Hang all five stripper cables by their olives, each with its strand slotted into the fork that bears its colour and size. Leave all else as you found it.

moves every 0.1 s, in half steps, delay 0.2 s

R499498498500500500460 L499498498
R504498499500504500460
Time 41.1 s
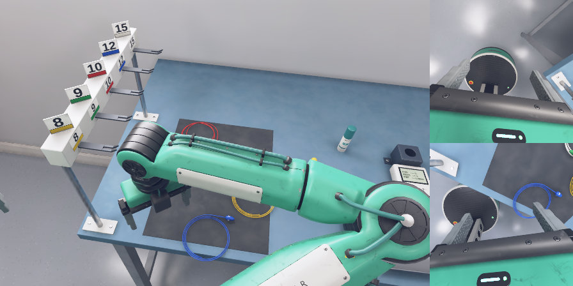C549 R472652329500600499588500547110e558594297 L374654325500600499588500547110e298610273

R509500501500512500460
R518504505500524500460
R528506508502536499465
R538508513502550499500
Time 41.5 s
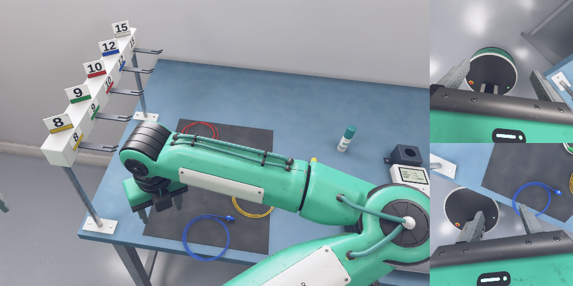C549 R473652330500600499591500541054e559595296 L374654326500600499588500547110e298610273

R547512517500560500500 L499498496
R552514517500566500500
R554514517502568499500
R551514515502568499500
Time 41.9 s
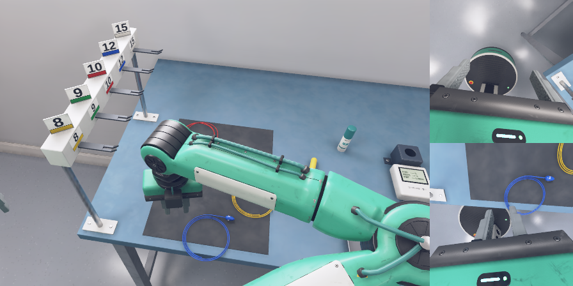C549 R482655333500600499600500504029e561593288 L374654325500600499588500547110e298610273

R551514515500568500500
R551516515500570500500
R551518515501568497500
R548520514501568497500
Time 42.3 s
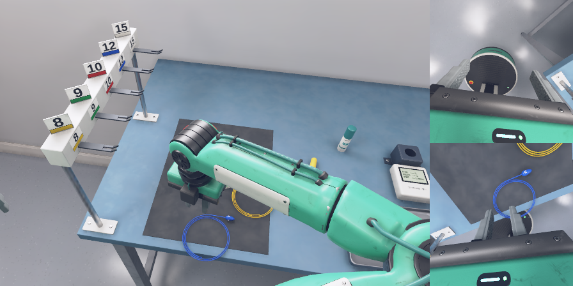C549 R493659337499600499589500454029e561585278 L374654325500600499588500547110e298610273

R548520512500568500500
R545522511500568500500
R545524509502568499500
R540530508502568499500
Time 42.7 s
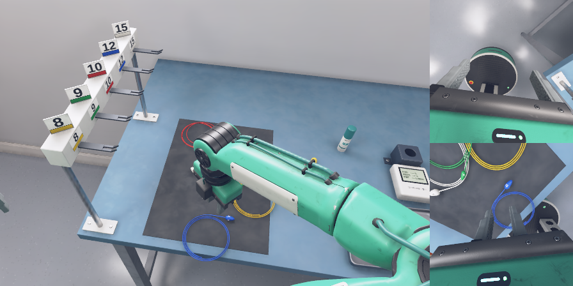C549 R503663341500600499555499417029e559579272 L374654325500600499588500547110e298610273

R534532508502568499500
R529532505500562500500
R521530502500554500500
R515524500502540499500
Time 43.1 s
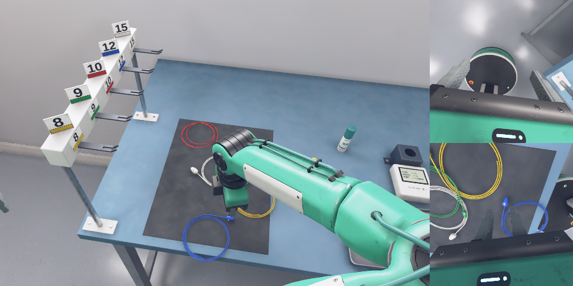C549 R511670343500600500508500400029e556575272 L374654325500600499588500547110e298610273

R506514498502526499500
R501506497500514500500
hold
hold
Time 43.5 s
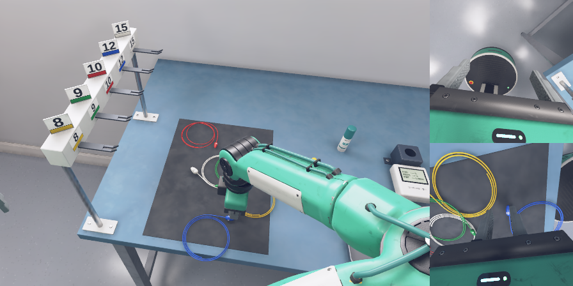C549 R514675343500600500482500402029e555573274 L374654325500600499588500547110e298610273

R499498498
R499498498502500499500
R499498496
R496500495
R494502494
R493504492500498500500
